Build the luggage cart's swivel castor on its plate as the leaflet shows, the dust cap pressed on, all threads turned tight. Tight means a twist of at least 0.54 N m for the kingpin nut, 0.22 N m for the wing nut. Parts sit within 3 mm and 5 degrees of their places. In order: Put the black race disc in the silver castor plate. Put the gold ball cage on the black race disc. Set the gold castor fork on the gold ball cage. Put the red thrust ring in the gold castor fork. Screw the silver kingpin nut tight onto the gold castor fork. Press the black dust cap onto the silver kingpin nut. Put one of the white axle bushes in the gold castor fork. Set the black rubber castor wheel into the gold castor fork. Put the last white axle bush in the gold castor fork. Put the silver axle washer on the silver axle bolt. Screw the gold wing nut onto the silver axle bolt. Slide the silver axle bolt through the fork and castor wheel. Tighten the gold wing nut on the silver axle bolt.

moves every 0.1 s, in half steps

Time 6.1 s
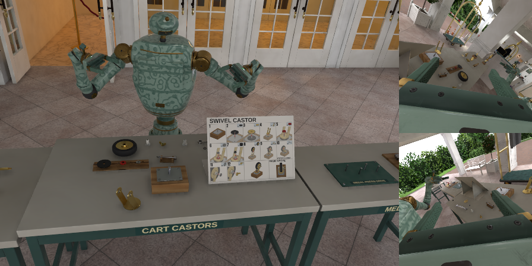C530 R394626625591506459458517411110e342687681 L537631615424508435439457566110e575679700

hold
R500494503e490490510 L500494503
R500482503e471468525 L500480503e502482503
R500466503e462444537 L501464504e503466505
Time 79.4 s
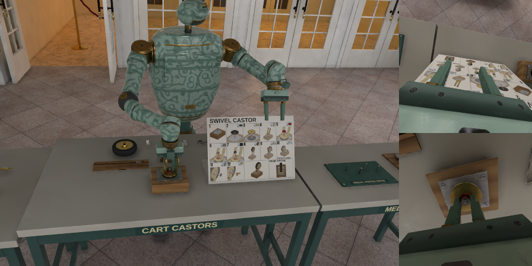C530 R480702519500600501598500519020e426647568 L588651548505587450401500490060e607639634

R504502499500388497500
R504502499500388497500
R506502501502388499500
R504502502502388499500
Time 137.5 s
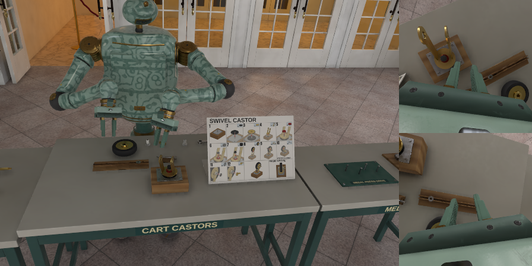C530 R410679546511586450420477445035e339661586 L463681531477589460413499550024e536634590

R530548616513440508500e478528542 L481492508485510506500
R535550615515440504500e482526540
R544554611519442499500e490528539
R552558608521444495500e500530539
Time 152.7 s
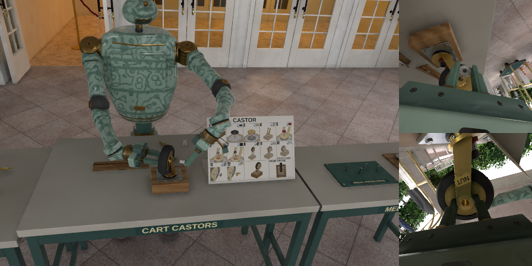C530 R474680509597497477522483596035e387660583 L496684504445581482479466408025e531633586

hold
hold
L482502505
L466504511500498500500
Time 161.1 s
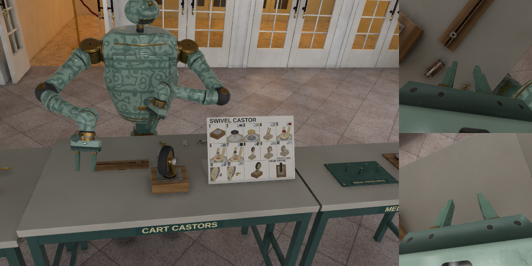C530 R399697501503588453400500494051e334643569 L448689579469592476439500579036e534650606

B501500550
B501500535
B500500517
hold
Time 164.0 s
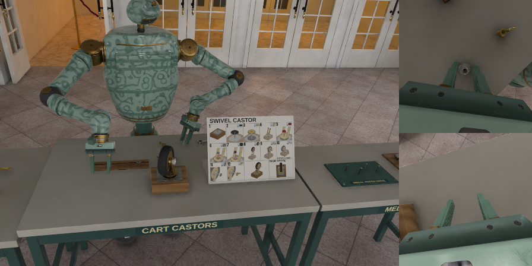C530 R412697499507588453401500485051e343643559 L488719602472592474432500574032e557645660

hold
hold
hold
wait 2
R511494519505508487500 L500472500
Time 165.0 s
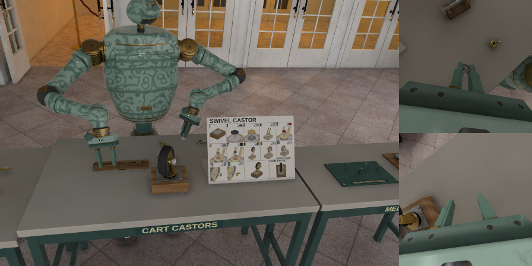C530 R418693511525590465404528506043e338643562 L486707599468590470428498570013e559641660

R542474563537536452500 L455428422490468544500
R542470559540536452500 L449424411491466550500
R541468554543534453500 L449422406492466555500
R541466552544534454500 L447424405494468558500
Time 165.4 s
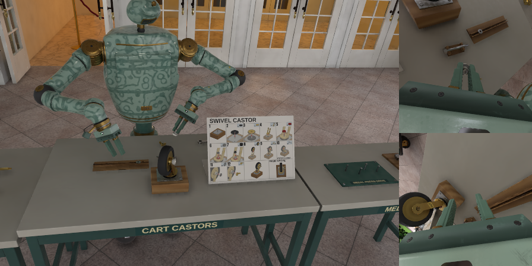C530 R426687524549585482425552542043e333644565 L476690580448573455418473551013e558644654

R541464552547532455500 L449424406497470558500e476538466
R542462553549530455500 L451424410500474559500
R546462555550526457500 L456428416500478556500
R547460560552522459500 L464440432499484547500
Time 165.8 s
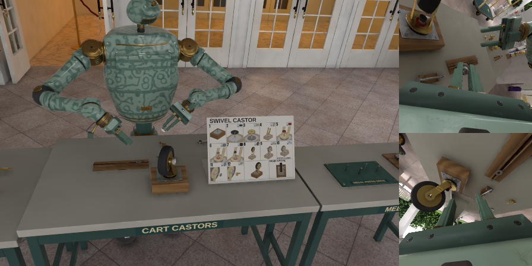C530 R436679536573569498456549575043e330646569 L466674560432546444429439536013e552651645

R549460563553520458500 L475458454500490534500
R551460565553516460500 L488478476500494517500
R548464561550510467500
R544478545537506476500 L500500500
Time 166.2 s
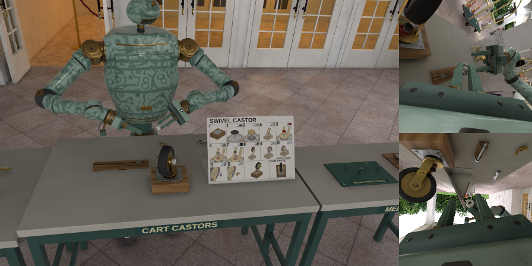C530 R446670549589544512476524594043e330652573 L462668554428535440438429532013e549654642

R537494528520502486500 L500500500500500500500
R522500514508500494500
hold
L500500503
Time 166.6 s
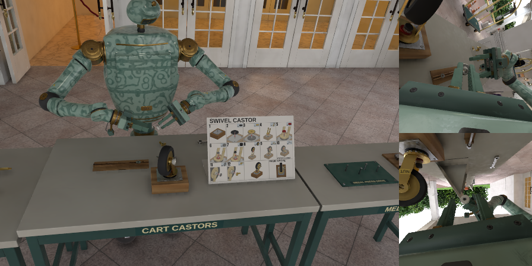C530 R451669553592537515479515596043e333655574 L462668554428535440438429532013e549654641

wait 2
L500500500
hold
L500502500
hold
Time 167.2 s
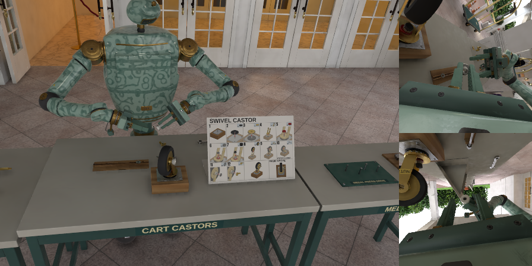C530 R451669553592537515478516596043e333655574 L462669554428535440438429532013e549654642

L500500500
hold
hold
R523500501500498497494
R547500501499496496500
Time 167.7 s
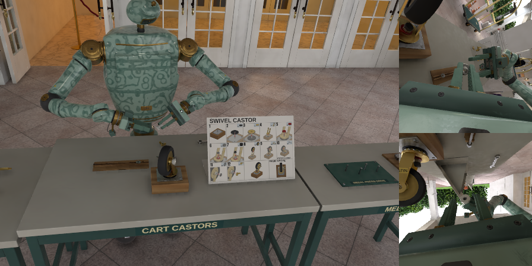C530 R454669553592535516478516596037e335656573 L462669554428535440438429532013e549654642

R554506504498498497500
R548510505498498497500
R528506505
R510502503500500500462
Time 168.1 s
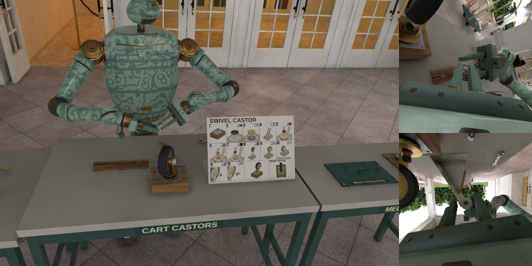C530 R462671554593534517476517596025e344660571 L462669554428535440438429532013e549654642

R501500502
hold
hold
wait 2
L500498500500500500517
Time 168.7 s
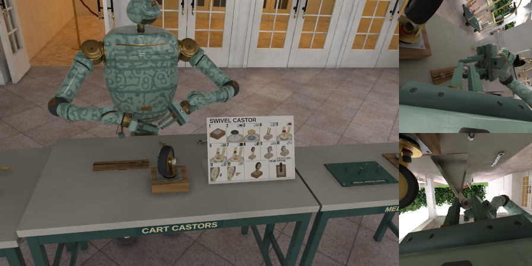C530 R462671554593534517477517596024e344660571 L462669554428535440438429532013e549654642

hold
hold
L498500501
R489506498 L509496509
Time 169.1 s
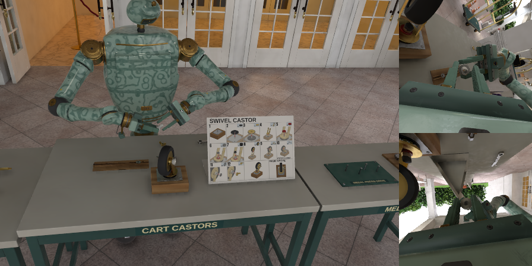C530 R462671554593534517477517596024e344660571 L462669554428535440438429532030e549654641

R470518492 L526486523
R463526479503502505500 L540478533
R471526462510508515500 L544476530499498496500
R479526439521514529500 L540480504501498484500
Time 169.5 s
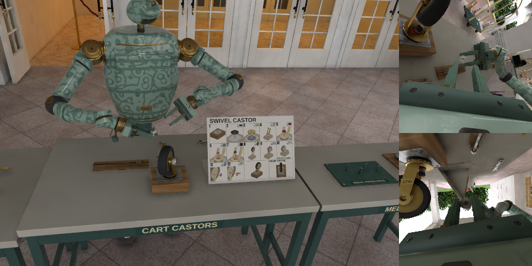C530 R456677547590540515479509597024e340659572 L471664560430538439435431532030e555647649

R486524414528520544500 L527488466504496470500
R488524400530526550500 L518494431506492457500
R488524396530532552500 L515494411508492445500
R488520403526534550500 L516492401512492440500
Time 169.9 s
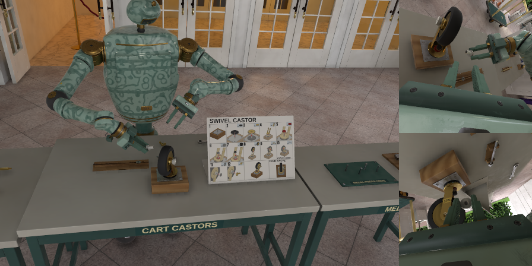C530 R454682526573568511501483598024e350647559 L475663544450562439414456526030e553643633

R490516414521532544500 L516490398514494436500
R501512436513526532500 L515490404517498437530
R517506461505516518500 L512490413517500444500
R520500483 L507498434513500459500
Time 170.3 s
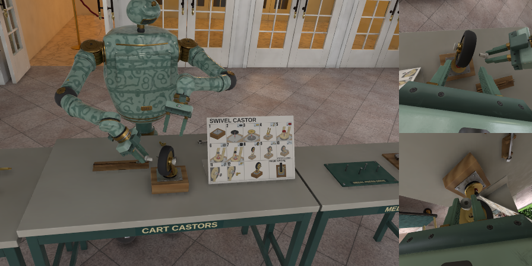C530 R456685514559581508521476595024e363639552 L479662523483583447403493522060e540630606

R512498496500502503500 L502514457508500477500
L499518478503500490500
L499510491500500497500
hold
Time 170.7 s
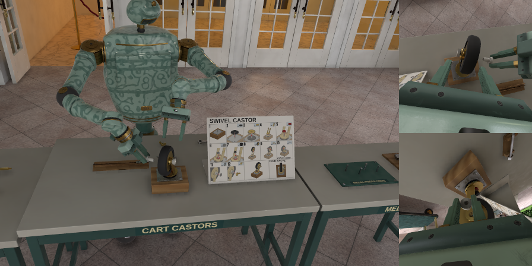C530 R457685513558581507521476595024e365639552 L479665519489586450402500521060e533628600

hold
hold
hold
L490514497499502496492
L481530491497504492500
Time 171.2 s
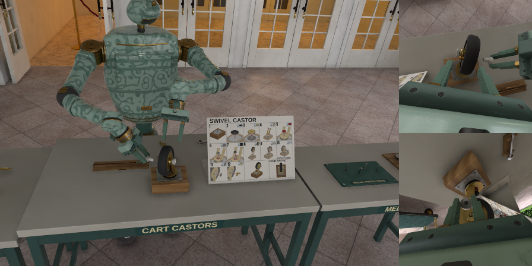C530 R457685513558581507521476595024e365639552 L477667518490586449403502522052e532628599

L480538485497504492500
L485540482498502494500
L492538481
L496532483
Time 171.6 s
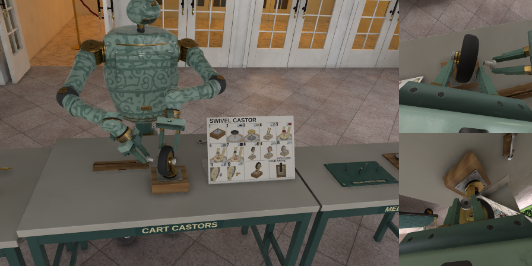C530 R457685513558581507521476595024e365639552 L475676514492586449403506524052e527632597

L497518490
L498506497500500500460
L500500500500500500460
L501498502500500500460
hold
